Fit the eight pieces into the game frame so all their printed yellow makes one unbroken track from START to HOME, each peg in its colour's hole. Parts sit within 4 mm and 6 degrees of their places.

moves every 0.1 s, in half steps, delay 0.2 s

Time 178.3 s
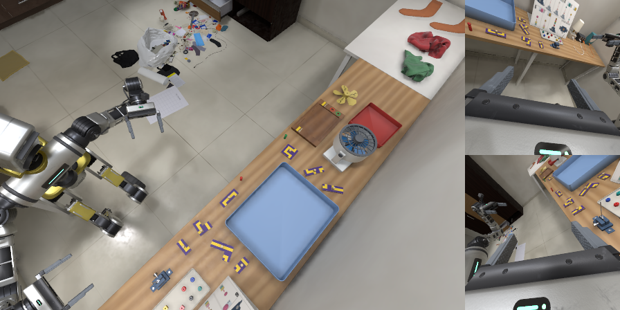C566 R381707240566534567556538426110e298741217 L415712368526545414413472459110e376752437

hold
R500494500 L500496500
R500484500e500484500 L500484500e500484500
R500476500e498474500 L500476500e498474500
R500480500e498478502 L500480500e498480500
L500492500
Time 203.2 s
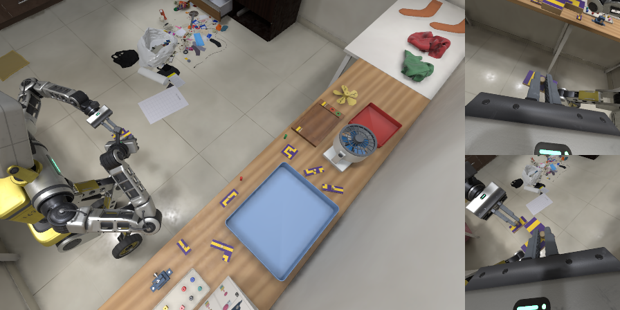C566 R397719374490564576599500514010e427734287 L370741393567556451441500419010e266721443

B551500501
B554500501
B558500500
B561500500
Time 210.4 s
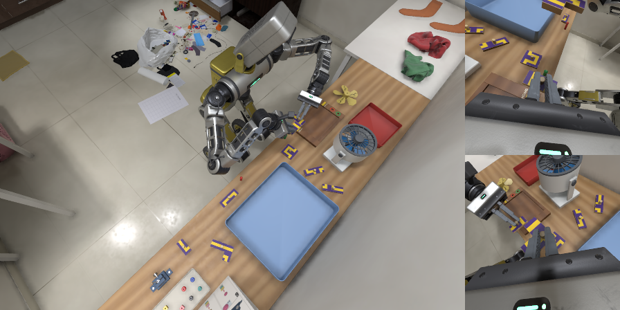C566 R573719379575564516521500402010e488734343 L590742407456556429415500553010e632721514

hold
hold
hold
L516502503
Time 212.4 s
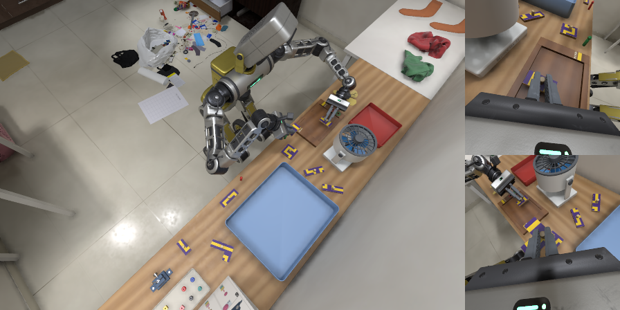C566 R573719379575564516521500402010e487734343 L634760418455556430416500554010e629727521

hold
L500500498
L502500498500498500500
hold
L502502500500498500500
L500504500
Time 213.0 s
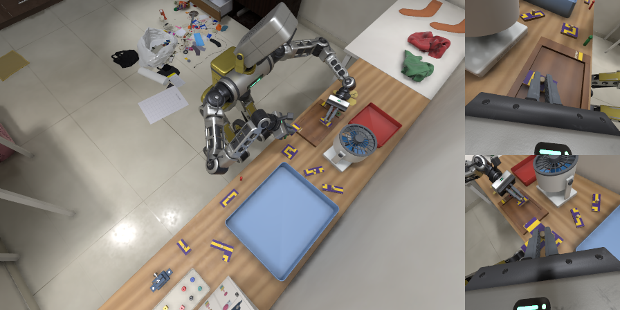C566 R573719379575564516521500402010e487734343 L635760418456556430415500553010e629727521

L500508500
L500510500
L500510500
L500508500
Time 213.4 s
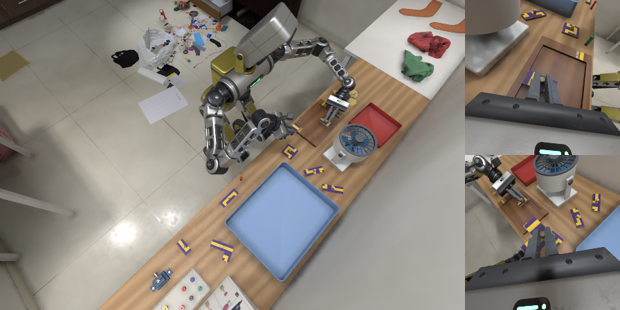C566 R573719379575564516521500402010e487734343 L635762418456556430415500553010e629728521

L500508498
L502506498
L502504498
hold
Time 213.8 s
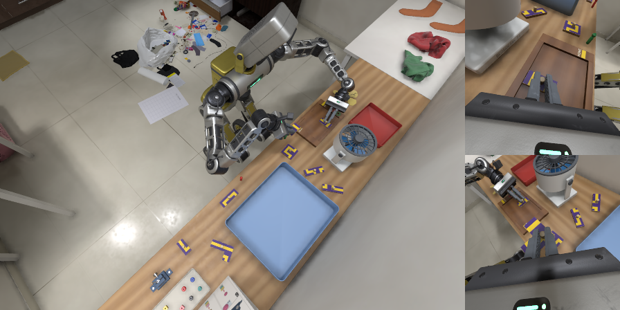C566 R573719379575564516521500402010e487734343 L635763417456556430415500553010e629728521

hold
L500504500500500500518
hold
hold
hold
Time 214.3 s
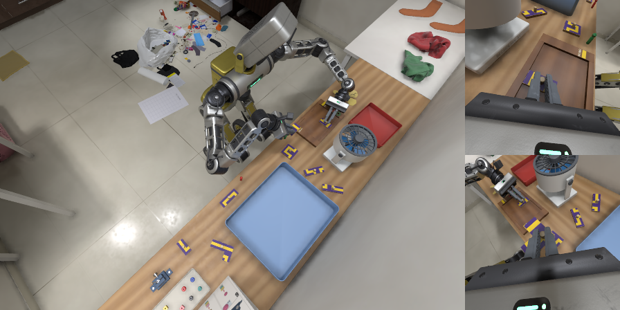C566 R573719379575564516521500402010e487734343 L635764417456556430415500553028e629728521

R507502506 L500496500
R519504514 L502492502
R537508526 L507484508
R559514541 L513472515
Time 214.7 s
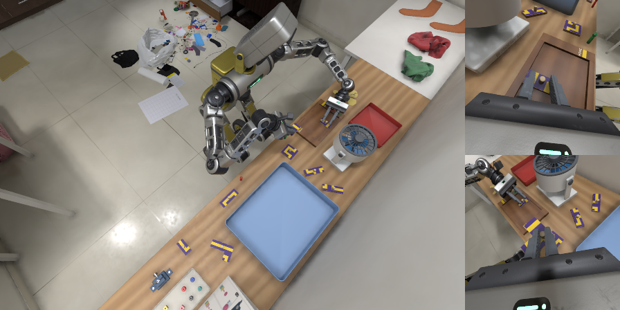C566 R574719380575565516521500402010e490734343 L635763417456556429415500553028e629728521

R575520553 L524464523
R582524558 L538460533e500478510
R584526559 L551460540500502498500
R584526559 L564464546502502498500
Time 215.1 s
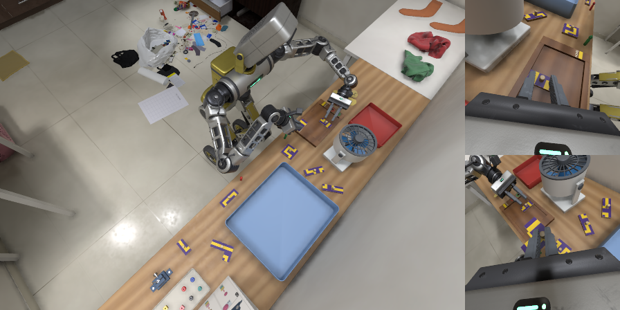C566 R588723390575565516521500402010e506734347 L639757421456556429415500553028e628725523

R581528560 L569468552502502500500
R581528560 L573470552500504500500
R584528559 L575474553
R584530559 L575478553502502498500
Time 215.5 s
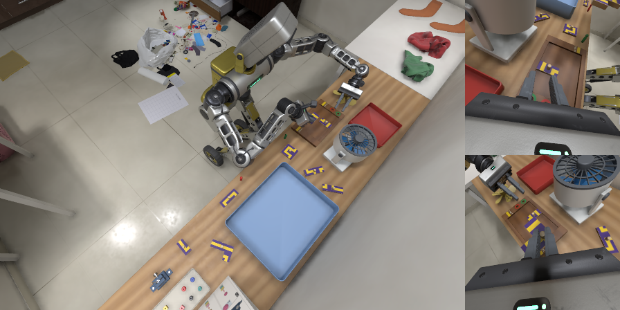C566 R606729403575565516521500402010e523735355 L653749433455556431416500554028e629723522

R580534556 L571482552502502498500
R575544553 L566486547
R569558550 L552492536
R564568544 L534496522502502498500
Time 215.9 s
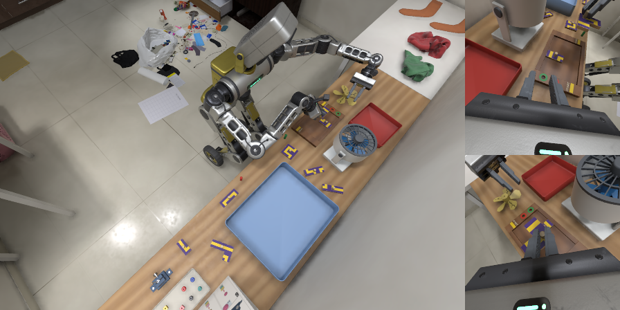C566 R625738418575565516521500402010e536735367 L671744446454557432417500556028e632721515

R555570538 L518498512
R545566530 L507500504500500500500
R532554521
R516540512
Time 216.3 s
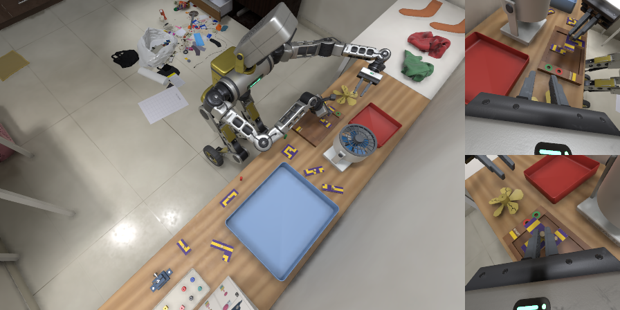C566 R638753427575565516521500402010e542740377 L676743450454557432417500556028e633719510

R505528503
R502518500
R500512500
hold
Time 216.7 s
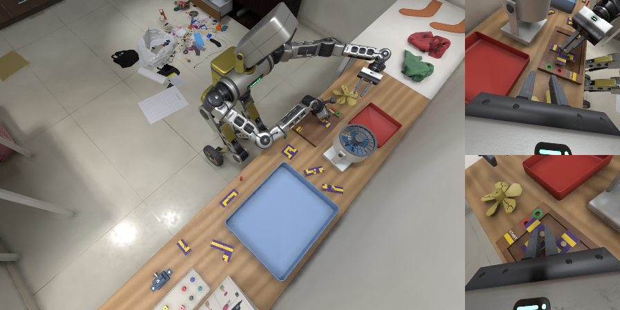C566 R640759428575564516521500402010e542743380 L676743449454557432417500556028e633719510

R500504500
hold
hold
hold
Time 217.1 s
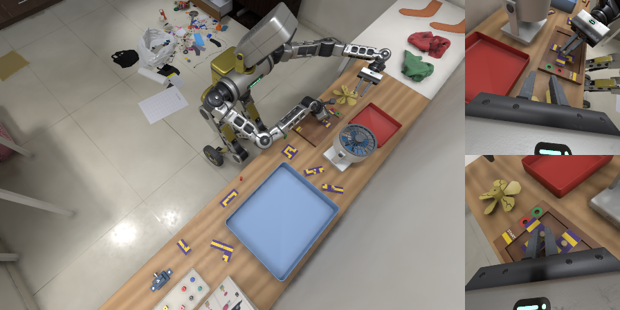C566 R640761428575564516521500402010e542744380 L676743449454557432417500556028e633719510

R497500497
R495500493
hold
hold
R500504500
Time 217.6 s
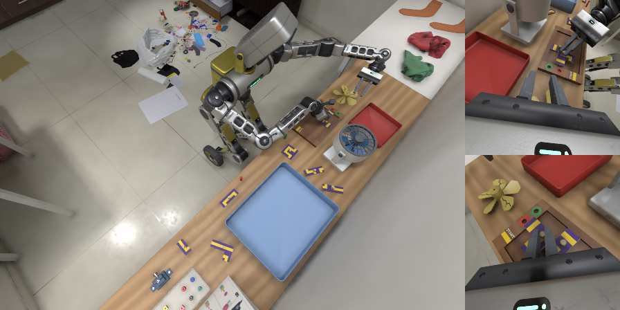C566 R640761427575564516521500402010e541744379 L676743449454557432417500556028e633719510

R500508500
R500510498
R500508498
R500508500
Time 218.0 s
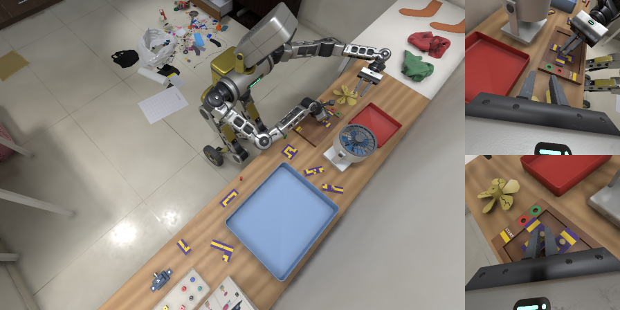C566 R640762427575564516521500402010e541744379 L676743449454557432417500556028e633719510

R500508500
R500506500
R500504500
hold
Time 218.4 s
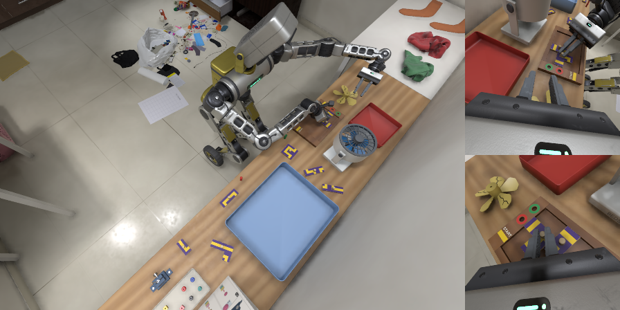C566 R640763427575564516521500402010e541745379 L676743449454557432417500556028e633719510

hold
R500502500500500500518
hold
hold
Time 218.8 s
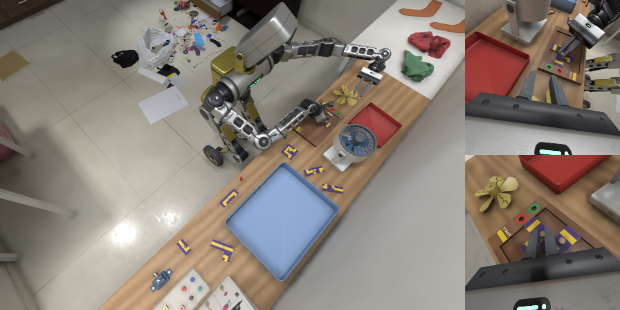C566 R640764427575564516521500402028e540745379 L676743449454557432417500556028e633719510

hold
R498496500 L495500497
R496490499 L484498488
R491478496500502500500 L470496479
R482464490 L454494468500498500500
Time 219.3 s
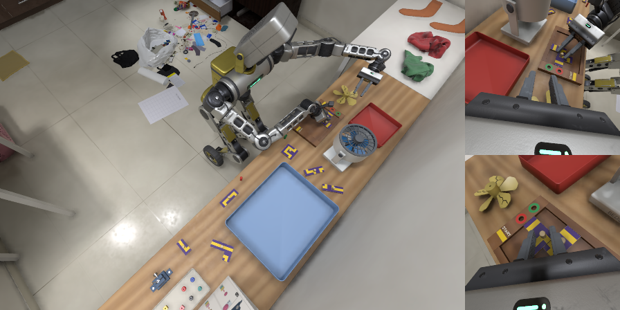C566 R639763427575564516521500402028e540745379 L675743449454557432417500556028e633720511

R470450479500506500500 L441494459500496500500
R458442466500510500500 L436494456500496500500e487496540
R448438456500514500500 L434492453
R440436446500518498500 L434494453500498500500
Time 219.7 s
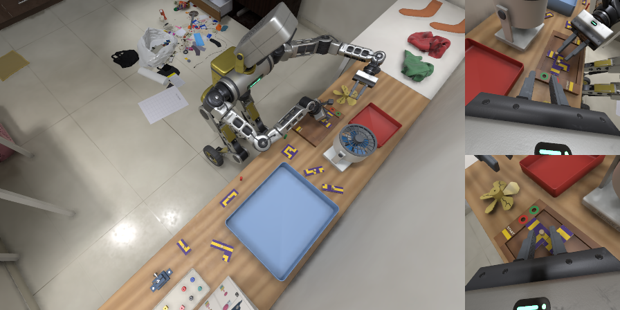C566 R634754424576564513517500401028e538742373 L664742441455558432416500555028e630721520

R436436443500518498500 L436496454500496500500
R436436443500518500500 L436498456
R436436443500520500500 L434498455500498500500
R437434442500520500500 L436502454500496500500
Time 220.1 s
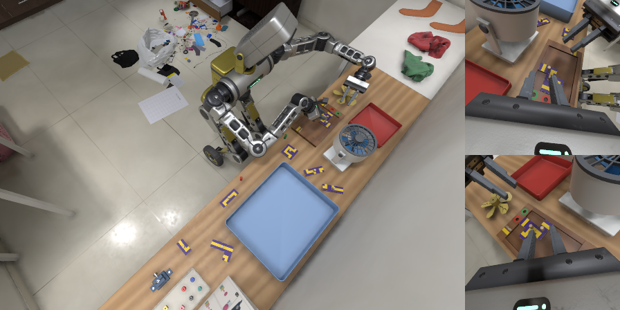C566 R621740412577563504505500400028e532738364 L650741430457558431415500553028e629720523

R435438441500518500500e474476470 L436504454
R433442441500518500500 L436506454500498500500
R431454438500520500500 L434506453500498500500
R428466436498520500500e446474458 L434506453500496500500
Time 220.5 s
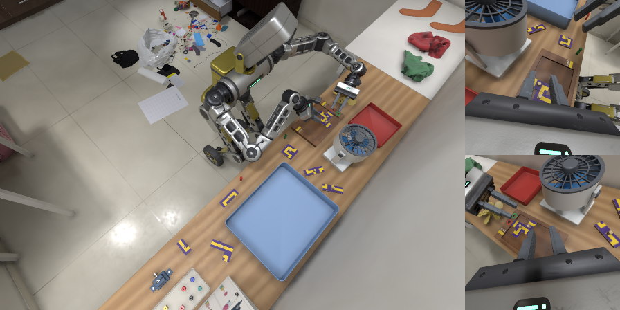C566 R605725397577563491489500401028e526733356 L634742418459558430414500551028e629721522

R423482430500520500500e425474451 L436506454
R419492429500518500500 L436506454500498500500
R417498429500518500500 L436508454500496500500
R417502429500520500500e398490468 L436510456e510498463
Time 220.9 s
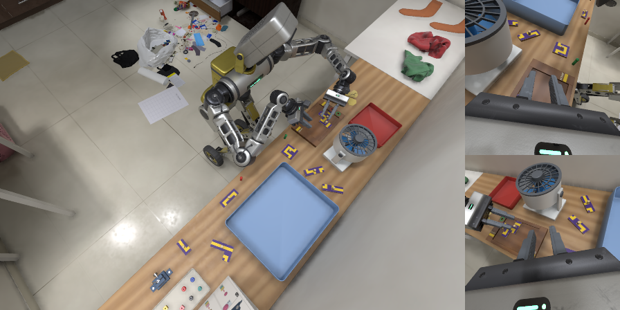C566 R588719382576562480474500403028e511728347 L619743407460558429413500549028e631722516

R417502429500520500500e391482475 L436512456500498500500
R419500429500518500500 L438514454500496500500
R419500429498518500500 L435518451
R417500429498518500500 L425520447500496500500
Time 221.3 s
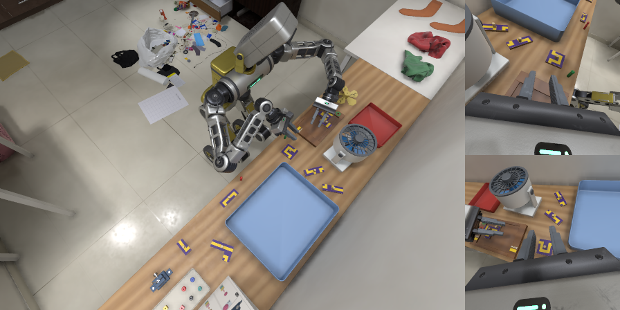C566 R569720366572561469460500408028e487727341 L605746397462558428411500546028e634723507

R417500429500518500500 L423522447500496500500
R417500429500518500500 L429524448500496500500
R419500429500518498500 L442524457
R420500432500518498500 L460522469500498500500
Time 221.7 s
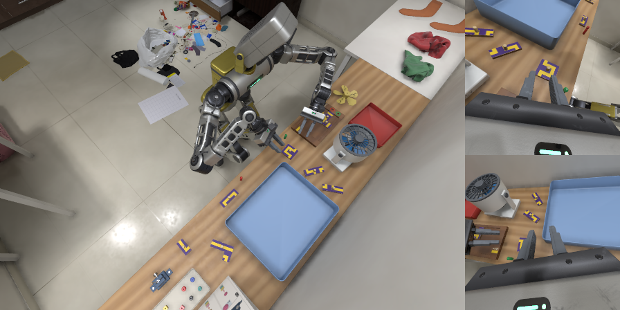C566 R551720350568561459448500415028e460726344 L589751384464558427410500544028e634724491

R424500437498518500500 L476520479e495506468
R429500440498516500500e386394592 L488518487
R431498442498516500500e412396598 L495514493
R426498437498518500500 L499514496
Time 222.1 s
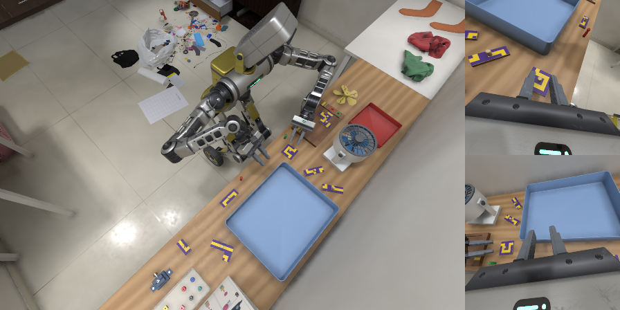C566 R535720336562560450437500422028e432709360 L583755379465558427410500543028e633726484

R418500433500518500500 L498510498
R415498431500518498500 L500504498
R413498428498518498500
R415500429498520500500
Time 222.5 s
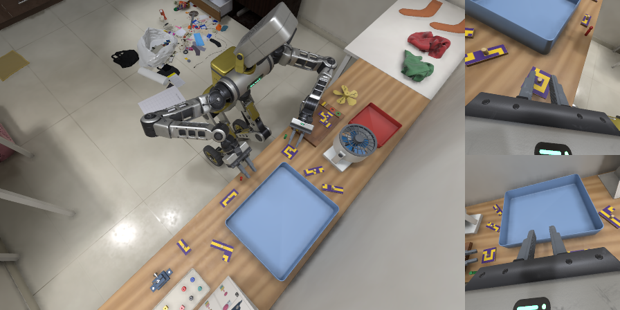C566 R517719321556559442427500431028e420695379 L582757378465559427410500544028e633727483

R415500431498520502500 L500500500
R417502431498518500500
R417506431500518500500
R418516433500520500500
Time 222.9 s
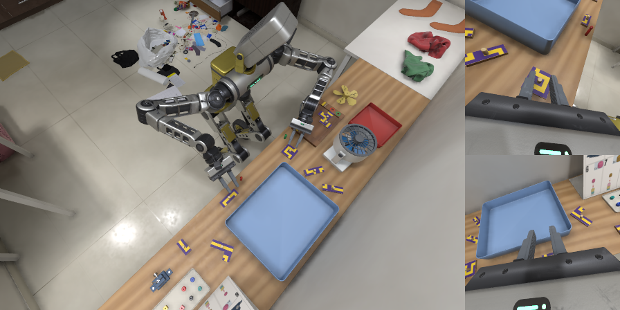C566 R501719307548558434419500441028e417693387 L582757378465558427410500543028e633727483

R421530438498520500500
R425544441498520500500
R429554442498518500500
R431558442500518500500
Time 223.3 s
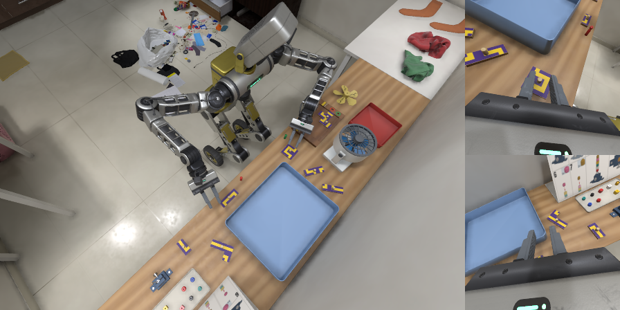C566 R481726290537557427411500455028e417693388 L582757378465558427410500543028e633727483

R428558444500520500500
R428560444498520500500
R430560444498518502500
R434558445498518502500
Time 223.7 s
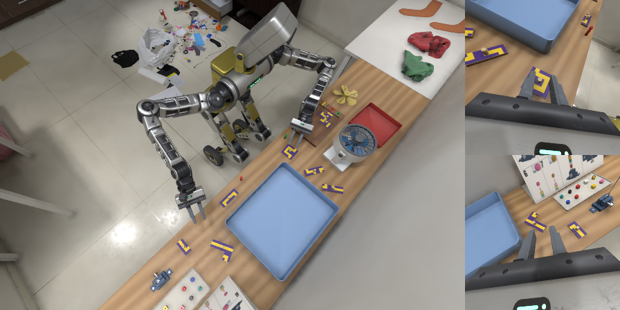C566 R467737279528557423406500466028e418695383 L582757378465558427410500543028e633727483

R437554450498518500500
R452548459500514500500
R468540469500510500500
R482530478
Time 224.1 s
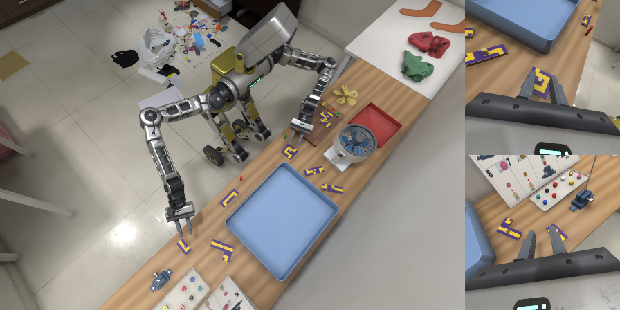C566 R453750267517556419402500479028e421699376 L582757378465559427410500543028e633727483

R495522485
R500516492
R501508496
R500502498
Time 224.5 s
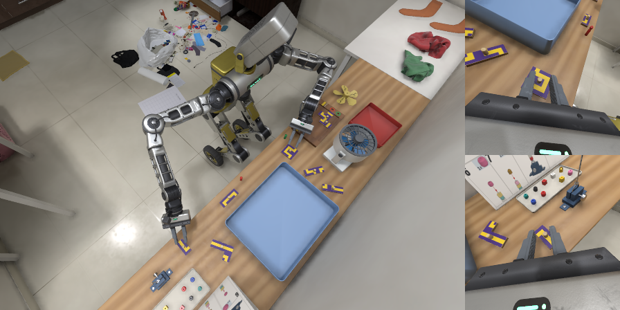C566 R450757263515556419402500482028e422702373 L582757378465559427410500543028e633727483

hold
hold
L497508495
L496516491
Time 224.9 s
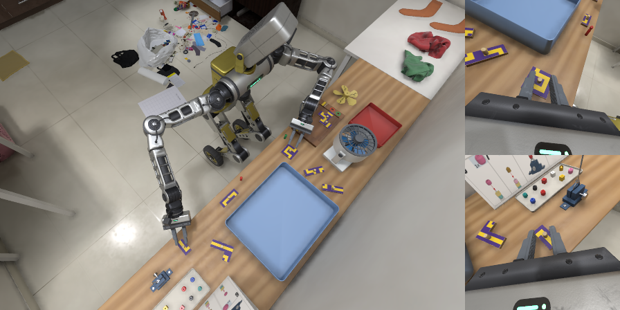C566 R450757262515556419402500482028e423702372 L582757378465559427410500543028e633727483

L495526487
R500500500 L493532484
L494532489
L495524493
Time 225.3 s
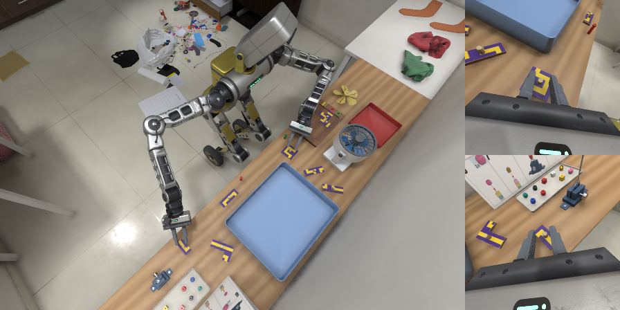C566 R450757262515556419402500482028e423702372 L581763375465559427410500544028e632731480

L497514497
L500508498
hold
hold
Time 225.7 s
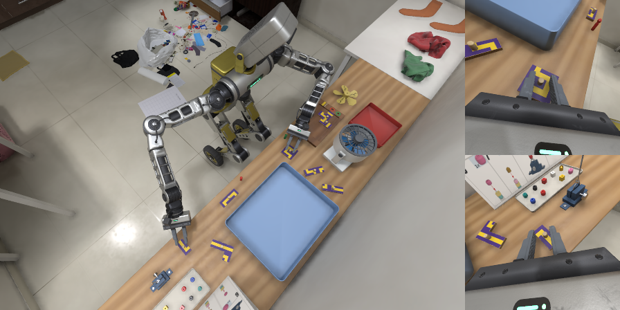C566 R450757262515556419402500482028e423702372 L581766374465559427410500544028e631733479

hold
L500500500500500500472
hold
hold
hold
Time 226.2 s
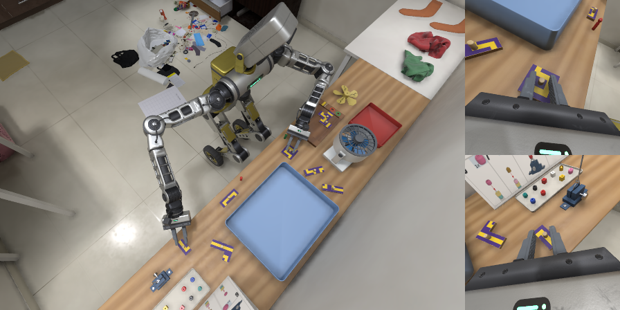C566 R450757262515556419402500482028e423702372 L581766374465559427410500544010e631733479

L500496500
L500490500
L500478502
L500464502
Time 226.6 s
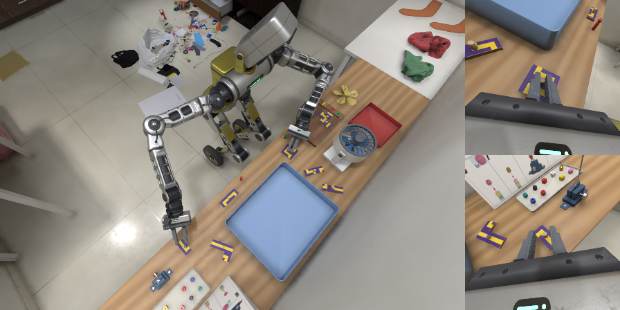C566 R450757262515556419402500482028e423702372 L581765374465559427410500544010e631732479

L509454506
L523452517
L542460532500502500500
L562472544
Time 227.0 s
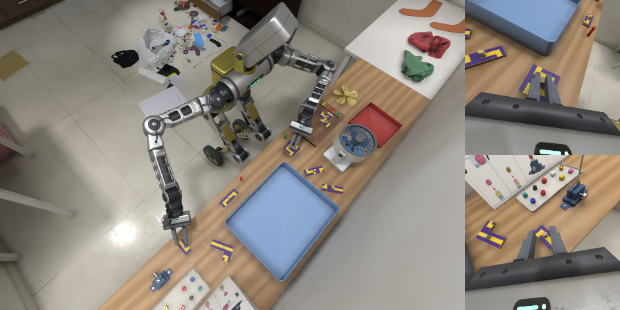C566 R450757262515556419402500482028e423702372 L583756376465558427410500543010e633728481

L575482553500504500500e508484575
L580490558500504500500e504486579
L582496558500504500500
L580502558500504500500
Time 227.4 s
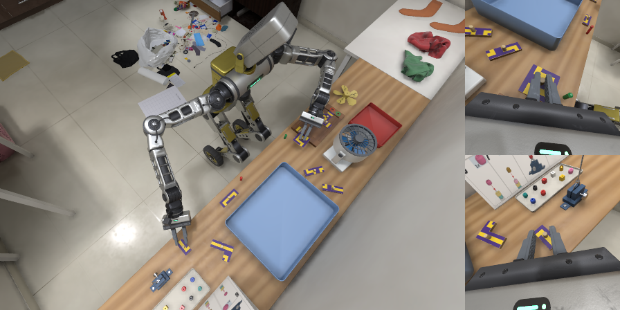C566 R450757262515556419402500482028e423702372 L599752388463559428411500545010e634724498

L580504556500504500500
L580508556500504500500
L571514550500504500500
L557518541
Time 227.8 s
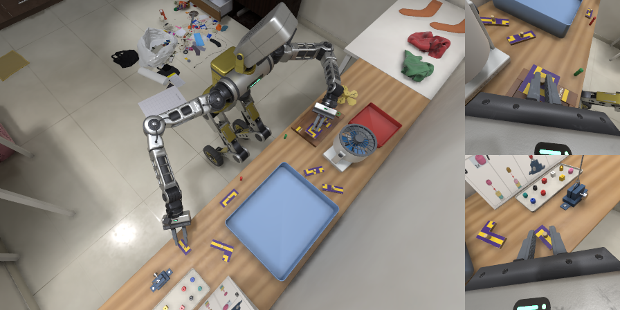C566 R450757262515556419402500482028e423703372 L616753401461558429412500548010e632725512

L537520526
L518522512
L505522503
L500518500
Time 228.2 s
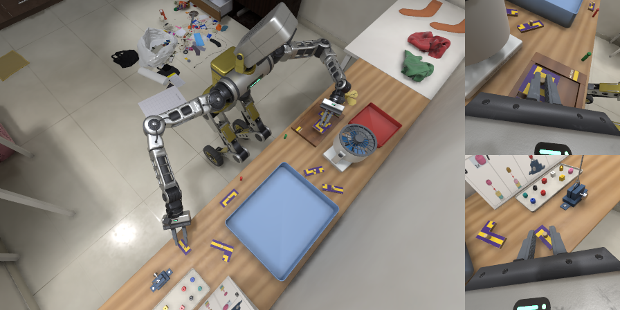C566 R450757262515556419402500482028e423702372 L625758408460558429413500549010e631726517

L500512500
L500506500
L500502500
hold
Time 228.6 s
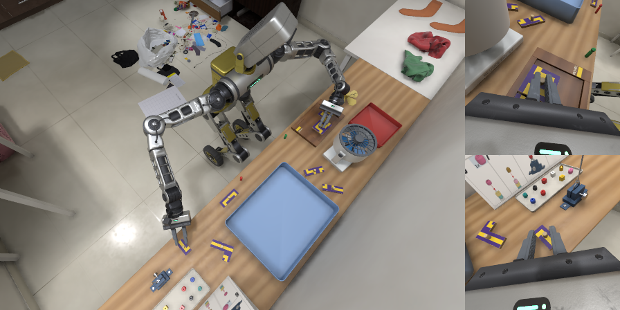C566 R450757262515556419402500482028e423703372 L625760408461559429413500549010e630727517

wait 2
R501508494
R503516488 L500502500
R501526484 L500506498
R500532482 L500508500
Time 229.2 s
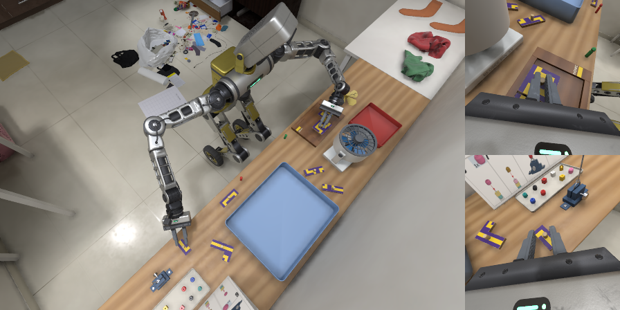C566 R451759260515556419402500482028e423704371 L625760408461559429413500549010e630727517

R501530486 L500508500
R500524492 L502508500
R499514496 L502508500
R500508498 L502508500
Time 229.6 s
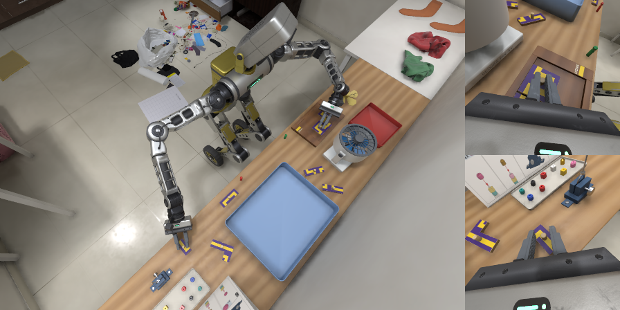C566 R451765258515556419402500482028e426707367 L625762408461559429413500549010e630728516

L504506501
L504504501
R500500500 L500502500
hold
